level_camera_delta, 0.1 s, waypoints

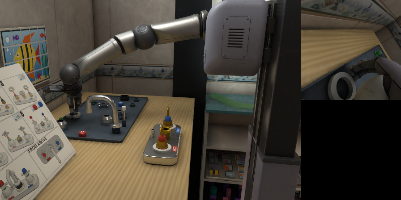R -298 373 1037, 0 100 0, -13 0 99, 46, tips 13 10 104, 20 69 105, 5 69 105, -8 34 49. Base. Camera 396, 0 29 96, 100 -1 0

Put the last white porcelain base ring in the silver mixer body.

R500400500500500499486t501518497i499491500m500490499r500502497 B500500500
